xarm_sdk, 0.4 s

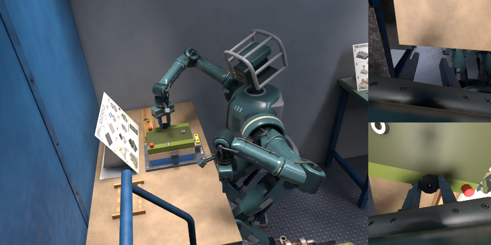R 470 -90 942, 0 0 -100, 87 50 0, 35. L 255 416 984, 0 0 -100, -8 -100 0, 42. Base. Camera 404 1221 1818, -2 -83 -55, -99 8 -8
right.set_servo_cartesian([470.3, -90.0, 942.4, 179.8, 0.2, 120.0])
right.set_gripper_position(271)
left.set_servo_cartesian([255.1, 416.3, 984.1, 179.8, 0.3, -4.6])
left.set_gripper_position(328)
base.move(0.0, 0.0, 0.0)

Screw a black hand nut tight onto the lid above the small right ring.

right.set_servo_cartesian([469.7, -89.2, 943.4, 179.8, 0.2, 110.9])
right.set_gripper_position(235)
left.set_servo_cartesian([255.3, 416.1, 984.0, 179.8, 0.3, -4.6])
base.move(-0.1, -0.1, 0.0)
